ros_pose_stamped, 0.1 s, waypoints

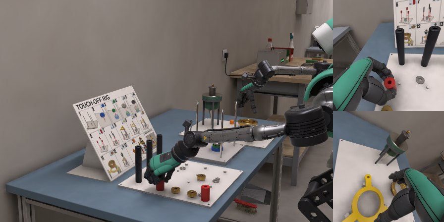R 487 -262 137, 0 0 -100, 83 -56 0, 96, tips 15 -12 123, 21 106 124, 4 106 125, -13 107 122, -28 104 102. L 543 456 37, 22 -37 -90, -86 -50 0, 20, tips 15 -29 124, 24 -64 125, 6 -64 125, -10 -40 60, -21 -39 54. Base. Camera -88 1592 587, 46 -86 -24, -88 -47 1
right_pose: {position: {x: 0.4873, y: -0.2624, z: 0.1369}, orientation: {x: 0.882, y: 0.471, z: -0.002, w: 0.001}}
right_gripper: {position: 0.0960}
right_thumb: {thumb_x: 0.0150, thumb_y: -0.0120, thumb_z: 0.1231}
right_index: {index_x: 0.0211, index_y: 0.1057, index_z: 0.1242}
right_middle: {middle_x: 0.0040, middle_y: 0.1063, middle_z: 0.1253}
right_ring: {ring_x: -0.0125, ring_y: 0.1067, ring_z: 0.1216}
right_little: {little_x: -0.0281, little_y: 0.1044, little_z: 0.1022}
left_pose: {position: {x: 0.5432, y: 0.4558, z: 0.0373}, orientation: {x: 0.846, y: -0.486, z: 0.192, w: 0.108}}
left_gripper: {position: 0.0202}
left_thumb: {thumb_x: 0.0153, thumb_y: -0.0289, thumb_z: 0.1243}
left_index: {index_x: 0.0235, index_y: -0.0638, index_z: 0.1253}
left_middle: {middle_x: 0.0056, middle_y: -0.0645, middle_z: 0.1248}
left_ring: {ring_x: -0.0096, ring_y: -0.0398, ring_z: 0.0598}
left_little: {little_x: -0.0208, little_y: -0.0394, little_z: 0.0542}
base: {forward: 0.0000, left: 0.0000, turn_left: 0.000}

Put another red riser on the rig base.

right_pose: {position: {x: 0.4873, y: -0.2625, z: 0.1369}, orientation: {x: 0.879, y: 0.478, z: -0.001, w: -0.001}}
left_pose: {position: {x: 0.5432, y: 0.4554, z: 0.0519}, orientation: {x: 0.842, y: -0.491, z: 0.196, w: 0.112}}
left_gripper: {position: 0.0057}
left_thumb: {thumb_x: 0.0173, thumb_y: -0.0513, thumb_z: 0.1168}
left_index: {index_x: 0.0218, index_y: -0.0523, index_z: 0.1215}
left_middle: {middle_x: 0.0054, middle_y: -0.0531, middle_z: 0.1201}
left_ring: {ring_x: -0.0096, ring_y: -0.0403, ring_z: 0.0573}
left_little: {little_x: -0.0208, little_y: -0.0401, little_z: 0.0520}
base: {forward: -0.0001, left: -0.0001, turn_left: 0.000}
